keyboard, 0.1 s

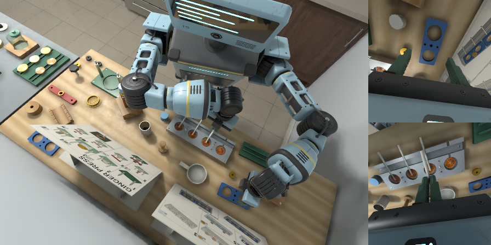R 190 729 341, -1 100 0, 83 1 -56, 5. L 295 784 93, 0 100 0, -42 0 -91, 76. Base. Camera 888, 7 89 44, 100 -8 0

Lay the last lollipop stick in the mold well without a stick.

R> d19 f16 s4 q1
